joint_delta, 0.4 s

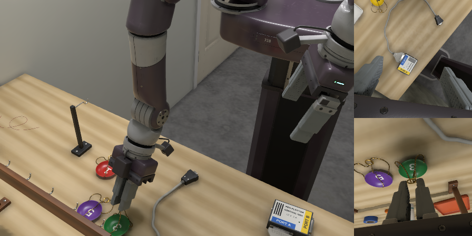R joints 18 50 57 72 -1 -28 0, 451 -313 71, 46 -14 -88, 30 96 0, 14. L joints -24 12 22 117 35 26 102, 348 -1 349, 1 -28 -96, -95 -31 8, 94. Torso joints 894. Base. Camera 876 -2 729, -72 -30 -63, -39 92 1

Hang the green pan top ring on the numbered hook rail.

R558418442579200545578495 L500500500500500500500500 B500500500
